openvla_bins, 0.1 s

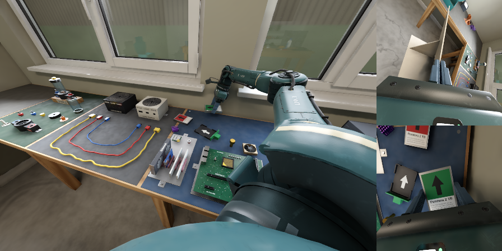R 148 -105 747, -27 74 61, 9 -61 79, 69. L -550 198 -212, -68 29 68, -2 -93 38, 2. Base. Head -42 38. Camera 462, 0 -79 -62

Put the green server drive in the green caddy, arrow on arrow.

123 122 114 128 129 129 139 128 128 128 128 128 128 1 128 128 128 128 128
